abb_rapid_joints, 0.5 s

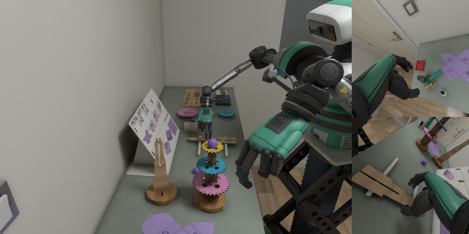R joints 37 85 -63 94 -53 53 89, 362 -390 56, 0 0 -100, 26 97 0, 64, tips 15 8 124, 24 86 125, 6 86 125, -10 40 66, -21 39 59. L joints 57 71 -21 114 63 -102 45, 459 379 407, 0 -2 -100, -93 -36 0, 59, tips 15 -10 124, 24 -84 126, 6 -84 126, -10 -40 66, -21 -39 60. Torso joints 325. Base. Camera 676 780 751, -11 -89 -44, -99 14 -3
T_ROB_R: MoveAbsJ [36.8,85.4,-63.4,93.7,-53.1,53.1,89.3], vmax, fine, tool0;
T_ROB_R: g_MoveTo 63.7;
T_ROB_R: Set_thumb [15.0,7.6,124.3];
T_ROB_R: Set_index [23.7,86.1,125.3];
T_ROB_R: Set_middle [5.9,86.5,125.4];
T_ROB_R: Set_ring [-10.1,39.9,66.0];
T_ROB_R: Set_little [-21.2,39.4,59.3];
T_ROB_L: MoveAbsJ [56.9,71.1,-20.9,113.7,62.7,-101.6,45.3], vmax, fine, tool0;
T_ROB_L: g_MoveTo 58.6;
T_ROB_L: Set_thumb [15.1,-10.0,124.4];
T_ROB_L: Set_index [23.6,-83.6,125.5];
T_ROB_L: Set_middle [6.0,-83.5,125.6];
T_ROB_L: Set_ring [-9.8,-40.4,66.2];
T_ROB_L: Set_little [-21.5,-39.0,59.8];
Set_torso [325.1];
Set_base [0.0,0.0,0.0];

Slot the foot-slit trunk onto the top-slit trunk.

T_ROB_R: MoveAbsJ [34.9,82.1,-64.5,90.4,-53.1,50.7,87.0], vmax, fine, tool0;
T_ROB_R: Set_thumb [15.1,6.9,124.3];
T_ROB_R: Set_index [23.7,86.3,125.3];
T_ROB_R: Set_middle [5.9,86.3,125.3];
T_ROB_R: Set_ring [-10.4,40.0,66.0];
T_ROB_R: Set_little [-20.9,39.4,59.2];
T_ROB_L: MoveAbsJ [56.8,71.1,-20.9,113.7,62.7,-101.6,45.3], vmax, fine, tool0;
T_ROB_L: g_MoveTo 58.5;
T_ROB_L: Set_thumb [15.1,-10.3,124.4];
T_ROB_L: Set_index [23.6,-83.8,125.5];
T_ROB_L: Set_middle [6.0,-83.7,125.7];
T_ROB_L: Set_ring [-9.8,-40.4,65.7];
T_ROB_L: Set_little [-21.0,-39.0,59.2];
Set_base [0.0,0.1,0.0];
